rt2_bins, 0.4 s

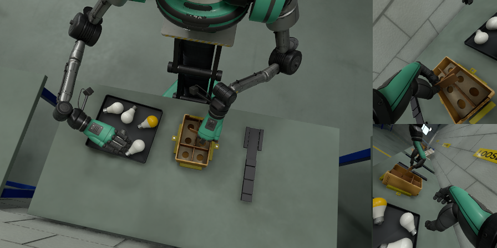R 492 -204 1030, 10 36 -93, 24 89 37, 64, tips 15 7 125, 21 86 126, 4 87 125, -12 87 122, -28 89 109. L 402 97 993, 0 0 -100, -97 23 0, 0, tips 15 -39 124, 24 -52 126, 7 -52 125, -10 -43 56, -22 -42 51. Base. Camera 651 85 1941, -28 -6 -96, -20 98 -1

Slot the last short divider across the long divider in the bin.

0 128 128 128 128 128 128 85 128 128 128 128 128 128 128 128 128 128 128 128 128 128 128 112 108 124 128 129 122 255 128 128 128 128 128 128 128 128 128 128 128 128 128 128 128 128 128 128
